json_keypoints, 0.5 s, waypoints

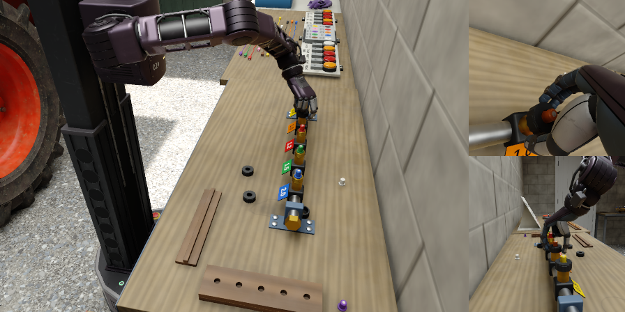R 548 74 948, -1 -1 -100, 74 -67 0, 39, tips 12 13 104, 20 65 105, 5 65 105, -8 33 52, -18 34 47. Base. Camera 512 -911 1495, -15 79 -60, 98 19 0
{"arm": {"points": [548.2, 75.2, 1067.9, 525.7, 93.7, 947.8, 569.3, 54.2, 948.0], "thumb": [12.5, 13.2, 104.4], "index": [19.9, 64.6, 105.2], "middle": [5.4, 64.7, 105.3], "ring": [-7.9, 33.1, 52.4], "little": [-18.5, 33.8, 47.3]}, "base": [0.0, 0.0, 0.000]}

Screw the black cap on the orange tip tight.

{"arm": {"points": [548.2, 73.1, 1068.8, 520.1, 62.5, 949.0, 575.0, 84.1, 948.7], "thumb": [12.9, 13.7, 104.3], "middle": [5.4, 64.6, 105.6], "ring": [-7.9, 34.1, 55.0], "little": [-17.4, 32.8, 49.4]}, "base": [-0.1, 0.1, 0.000]}
